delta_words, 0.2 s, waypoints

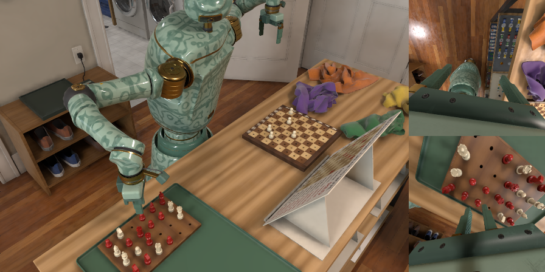R -208 774 625, 0 100 0, 3 0 -100, 24. L 294 683 1559, 0 100 0, 56 -1 -83, 110. Base. Camera 1630, -2 64 77, 100 3 0

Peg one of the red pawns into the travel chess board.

R left 2 down 18 near 1 L right 0
